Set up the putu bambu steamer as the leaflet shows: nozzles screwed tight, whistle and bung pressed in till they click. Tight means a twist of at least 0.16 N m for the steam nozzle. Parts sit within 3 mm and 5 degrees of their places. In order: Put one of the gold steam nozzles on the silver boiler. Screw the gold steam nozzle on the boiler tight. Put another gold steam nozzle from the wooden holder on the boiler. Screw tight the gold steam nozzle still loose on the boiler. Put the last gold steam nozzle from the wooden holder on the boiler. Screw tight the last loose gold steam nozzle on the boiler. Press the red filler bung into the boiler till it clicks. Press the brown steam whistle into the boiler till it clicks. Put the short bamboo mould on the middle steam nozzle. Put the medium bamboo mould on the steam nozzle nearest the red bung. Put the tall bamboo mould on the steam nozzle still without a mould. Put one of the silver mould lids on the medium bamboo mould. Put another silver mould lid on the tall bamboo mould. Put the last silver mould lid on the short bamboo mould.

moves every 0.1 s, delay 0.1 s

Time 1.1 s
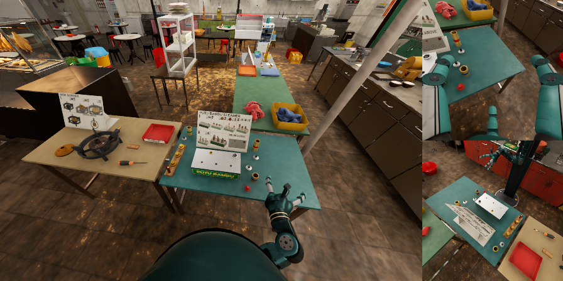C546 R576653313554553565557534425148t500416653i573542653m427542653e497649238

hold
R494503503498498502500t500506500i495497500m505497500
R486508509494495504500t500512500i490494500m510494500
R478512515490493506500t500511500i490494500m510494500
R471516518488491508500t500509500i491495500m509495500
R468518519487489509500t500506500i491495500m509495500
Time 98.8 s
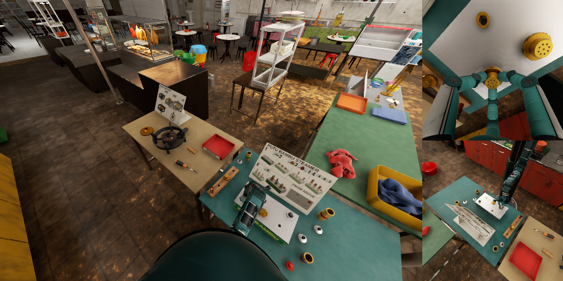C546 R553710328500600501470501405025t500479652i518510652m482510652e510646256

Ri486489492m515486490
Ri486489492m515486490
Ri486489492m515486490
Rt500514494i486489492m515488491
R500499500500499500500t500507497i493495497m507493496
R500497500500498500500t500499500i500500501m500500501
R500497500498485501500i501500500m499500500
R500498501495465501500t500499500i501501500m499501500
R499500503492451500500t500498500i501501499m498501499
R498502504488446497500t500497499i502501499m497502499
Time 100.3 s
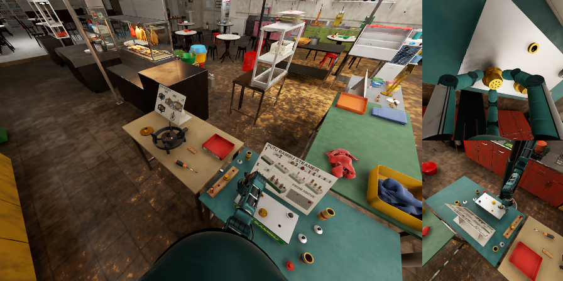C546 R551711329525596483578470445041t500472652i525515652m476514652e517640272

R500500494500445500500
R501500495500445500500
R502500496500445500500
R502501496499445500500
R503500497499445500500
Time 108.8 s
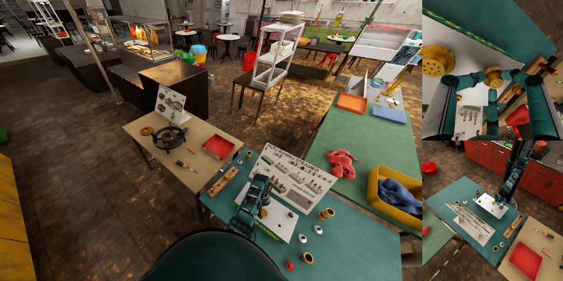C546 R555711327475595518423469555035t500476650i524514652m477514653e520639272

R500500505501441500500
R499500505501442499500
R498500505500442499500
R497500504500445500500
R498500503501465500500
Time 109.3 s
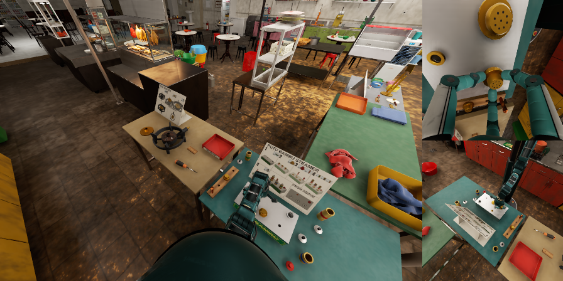C546 R554711329472595486415469457035t500476650i524514652m477514653e521638275

hold
hold
hold
hold
R500500499500501500500t500498502i498499500m503498499
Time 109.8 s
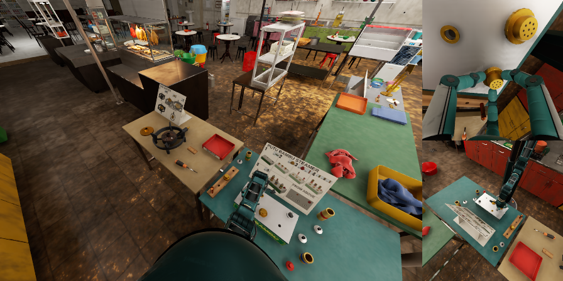C546 R554711330478595479432469433035t500476650i524514652m477514653e521638275

R500500499500502500500t500500502i497498500
R500500499499503500500t500496502m503498500
R500500499499508500500t500500499i498499499m503498499
R501501497500527500500t500504498i495497498m507496497
R502501495500548500500t500506498
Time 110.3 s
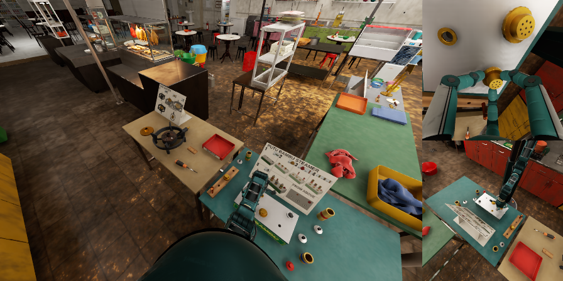C546 R554711329477595480428469438034t500474652i522512652m478513653e521638275

R502500494500558500500t500506498i494496497m508495496
R501500494500560500500t500506498i493495497m509494496
R499500494500560500500t500506498i492495497m510494496
R498500495499560500500i491495496m512493495
R497501495499559500500t500505498i490494495
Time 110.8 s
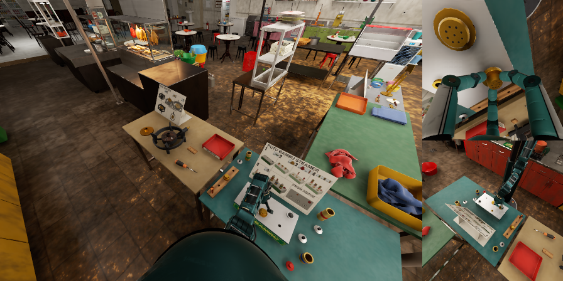C546 R554711327471595510409469527030t500478650i520512651m479512652e520639272

R496501496500559501500
R496501497500559501500i491495496
R495501498500560501500
R495501500500560501500
R495501501500560501500
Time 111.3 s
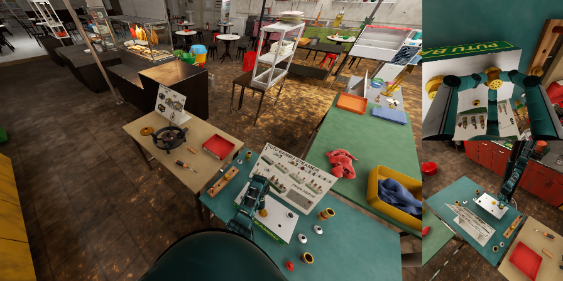C546 R553711326495595531483469594028t500480649i520511651m479512652e518641270

R495501502500559501500m512493494
R496501503500560501500
R497501504501560501500
R497501505501560500500i490494496
R499501505501560500500
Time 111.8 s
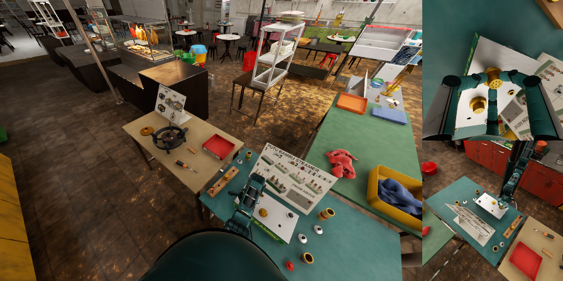C546 R551711327525595518576469557028t500480649i520512651m479512652e517641270

R500501505501560501500i490494495
R501501505501560501500m511494495
R502501505501560500500
R503501505501561499500
R504501504501560499500
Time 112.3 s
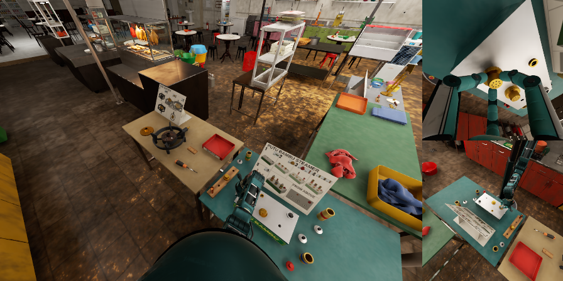C546 R551711329528595485586469459028t500480650i520512651m480512652e518639273

R505501503501560500500
R506502501501560499500
R506502500501560499500
R506502500501556499500
R504502500501536499500
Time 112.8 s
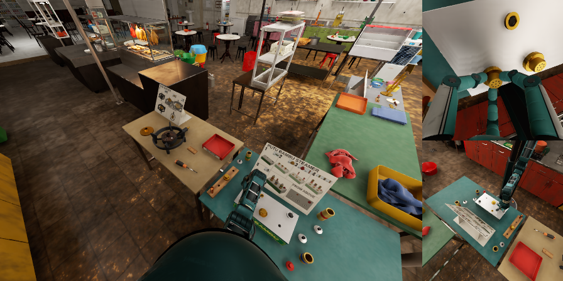C546 R553711330499595468501468405028t500480650i520512651m480512652e520637276

hold
R500502500500502499500
hold
Rt500504499i491493496
R500500500500500500500i491493496m510494496
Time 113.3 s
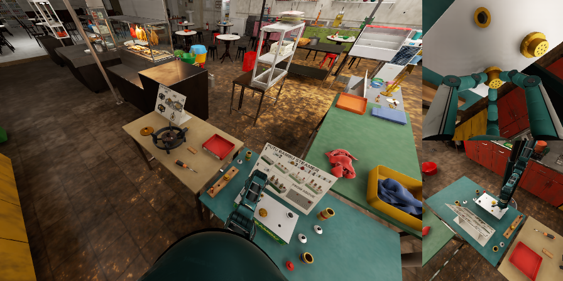C546 R553711330490595471471469410027t500480650i520511651m480512652e520637276

Ri491493496
Ri491493496
Ri491493496
R500500500i491493496
Ri491493496
Ri491493495
Ri491492495
Ri492493495m509495496
Rt500502499i496496498m504497498
R500502500500498500500t500499500i500500501m500500501
R500502500500493500500i501501500m499500500
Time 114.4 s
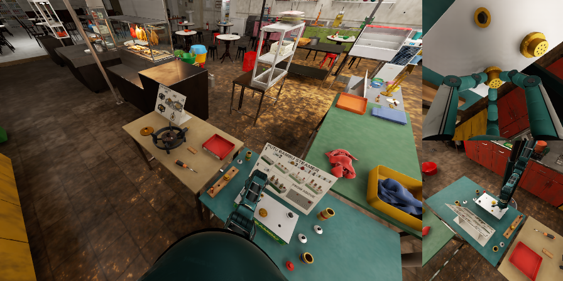C546 R553711330490595471471469409028t500480650i520512651m480512652e520638276

R499502500500488500500t500497500i501501500m499501500
R497502500500474500500i502501499m498501499
R495501500500456500500t500496501i502501500
R494501499500444500500
R494500498500441500500t500497501
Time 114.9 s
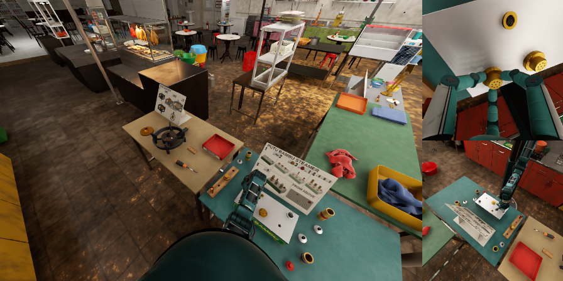C546 R552711330506595470518469407034t500477650i522513651m477513652e519638275

R495500496500441500500
R496500496500441500500
R497500496500441500500
R498501495499442500500
R500500495499442500500m499501500
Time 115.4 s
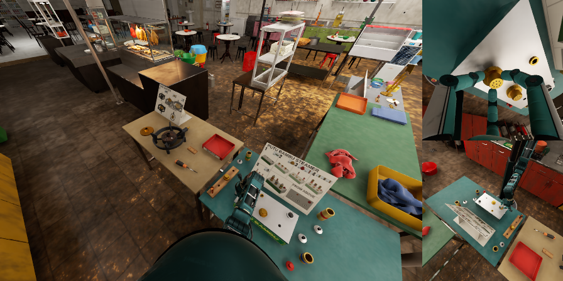C546 R551711328530595492591469473036t500474651i523513652m477513652e517640272

R502500495499442501500t500501500
R502500495500441501500
R503500495500441500500
R504500496500442500500
R505500498499442500500
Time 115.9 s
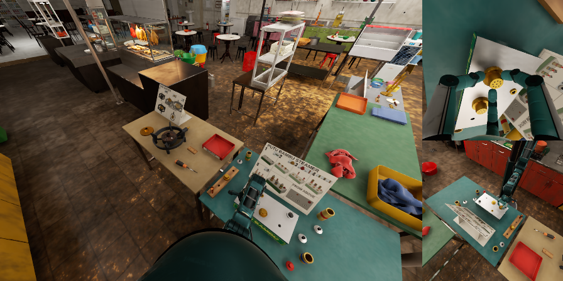C546 R552711326522595523566469568037t500475651i524514652m476514652e517641270

R505500499499441500500
R505500500500441499500
R505500501500441499500
R504500501500441500500
R504500503500441500500
